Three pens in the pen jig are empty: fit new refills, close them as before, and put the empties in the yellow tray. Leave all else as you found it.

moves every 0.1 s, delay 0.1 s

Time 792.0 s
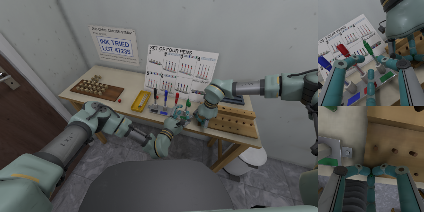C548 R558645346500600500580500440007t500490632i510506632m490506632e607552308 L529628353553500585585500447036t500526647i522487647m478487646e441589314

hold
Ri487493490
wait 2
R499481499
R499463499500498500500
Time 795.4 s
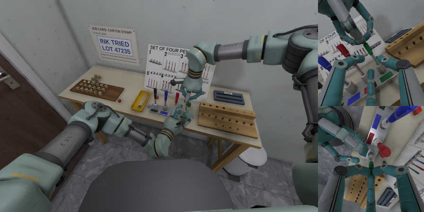C548 R536615368500600500545500589007t500490632i510506632m490506632e585532324 L528628360553500585585500447036t500526647i522487647m478487646e440588321

hold
hold
R499496499500504500500t500509493i486492489m513491488
R499494499500511500500t500510493m514490488
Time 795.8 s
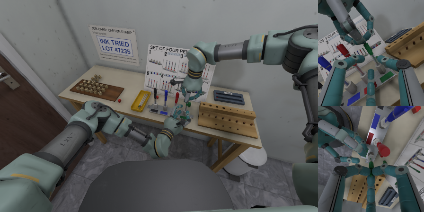C548 R536615368500600500546500589007t500490632i510506632m490506632e585532324 L528628360553500585585500447036t500526647i522487647m478487646e440588321

R499494499500531500500
R499495499501552500500
R499497499501568500500i486492488
R499498498500576500500
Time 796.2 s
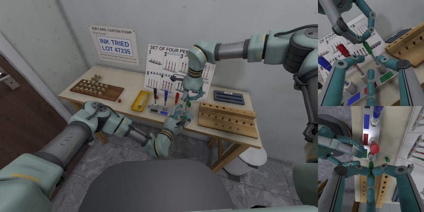C548 R536614368500600500580500561006t500490632i510506632m490506632e586532324 L528628359553500585585500447036t500526647i522487647m478487646e440588321

R499498499500579500500
R499498499500580500500
R499498499500580500500
R499498498500580500500
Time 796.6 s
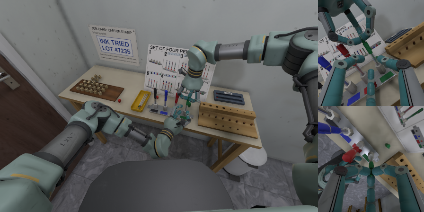C548 R536614368500600500598500480006t500490632i510506632m490506632e586533324 L528628359553500585585500447036t500526647i522487647m478487646e440588321

R499498498501580500500
R500498498500580500500
R499498498500580500500
R499498499500580500500
